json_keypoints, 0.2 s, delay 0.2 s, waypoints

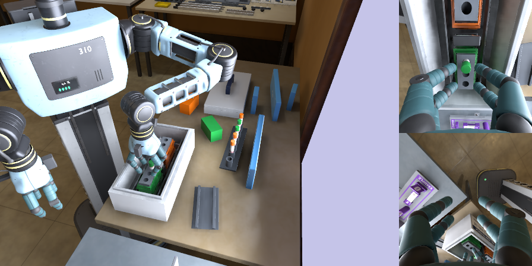R 362 -201 189, 0 0 -100, -100 6 0, 41, tips 19 -29 131, 19 29 131, -19 29 131, -19 -29 131. L 349 67 113, 0 -1 -100, 77 64 -1, 28, tips 19 22 131, 19 -22 131, -19 -22 131, -19 22 131. Base. Camera 878 -134 735, -60 45 -66, 60 80 0
{"right": {"points": [362.3, -201.6, 309.2, 392.6, -203.0, 189.1, 331.3, -199.3, 189.3], "thumb": [18.6, -28.6, 131.3], "index": [18.6, 29.1, 131.1], "middle": [-18.6, 29.1, 131.4], "ring": [-18.6, -28.8, 130.8]}, "left": {"points": [349.1, 68.3, 233.1, 367.7, 82.9, 113.0, 330.3, 52.0, 113.3], "thumb": [18.6, 22.2, 130.7], "index": [18.6, -22.5, 130.7], "middle": [-18.6, -21.7, 130.8], "ring": [-18.6, 22.2, 131.0]}, "base": [0.0, 0.0, 0.000]}

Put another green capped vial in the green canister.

{"right": {"points": [361.1, -199.9, 309.2, 392.0, -202.4, 189.4, 331.5, -198.8, 189.0], "index": [18.6, 29.1, 131.2], "middle": [-18.6, 29.0, 131.4], "ring": [-18.6, -28.7, 130.9]}, "left": {"points": [349.3, 111.4, 277.7, 370.0, 123.4, 157.5, 328.4, 97.6, 157.8], "thumb": [18.6, 23.1, 130.8], "index": [18.6, -22.2, 130.6], "middle": [-18.6, -22.1, 130.6], "ring": [-18.6, 22.6, 131.1]}, "base": [0.0, 0.2, -0.001]}
